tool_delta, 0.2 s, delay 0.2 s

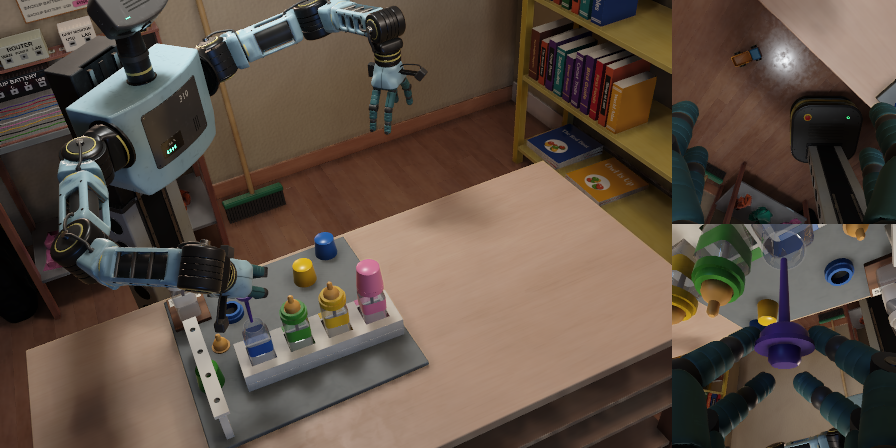R -268 867 880, 8 78 61, -99 0 13, 29, tips 18 -22 131, 19 23 131, -19 15 129, -19 -14 129. L 34 853 1399, 0 100 0, -46 0 -89, 112, tips 19 66 131, 19 -66 131, -19 -66 131, -19 66 131. Base. Camera 1107, -7 64 76, 99 11 0

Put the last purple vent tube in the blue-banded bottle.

R511499514500499500485t500504499i500493499m500503501r500497501 L500500500500500500500 B500500500
